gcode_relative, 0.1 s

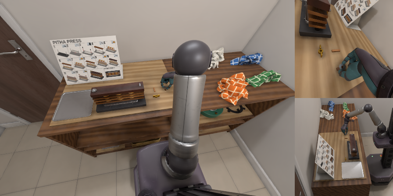R 520 -79 32, -12 13 -98, 65 76 3, 11, tips 15 28 124, 15 64 125, 7 44 69, -10 41 61, -22 40 56. Base. Camera 16 140 599, 60 -10 -80, -17 -98 0

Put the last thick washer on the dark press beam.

G91 G1 X-3.5 Y10.7 Z13.8 A0.0 B0.1 C-0.5 S0.0
